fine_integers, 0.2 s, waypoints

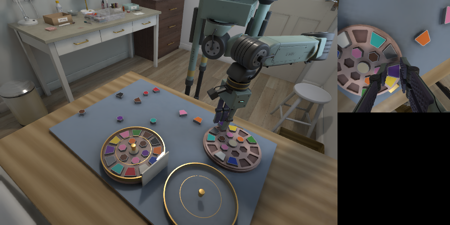R 582 160 845, 0 0 -100, -74 -67 0, 24. Base. Camera 1068 176 1257, -68 -32 -66, -47 88 7
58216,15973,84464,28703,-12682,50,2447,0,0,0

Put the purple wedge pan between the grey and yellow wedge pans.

58228,16019,84193,28764,-12678,69,1886,39,-80,-4
